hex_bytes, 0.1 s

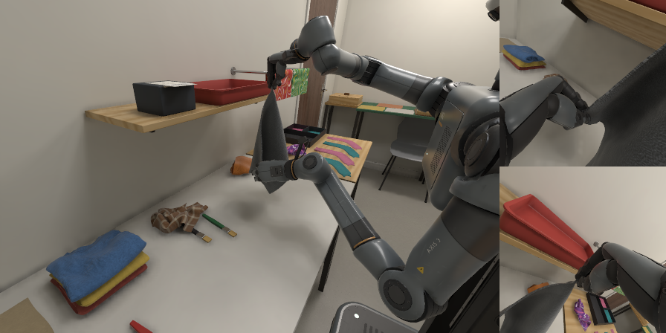R 82 78 811, -12 91 40, -54 -40 74, 0, tips 14 42 123, 24 52 125, 6 48 122, -13 47 121. L 46 358 723, -24 48 84, 96 -1 28, 0, tips 17 -37 124, 24 -52 125, 6 -50 125, -13 -48 121. Base. Camera 1317, 1 43 90, 100 -2 0

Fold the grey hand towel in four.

800800800800800800FFF800800800800800800800800800800800800800800800800800800FFF800800800800800800800800800800800800800800800
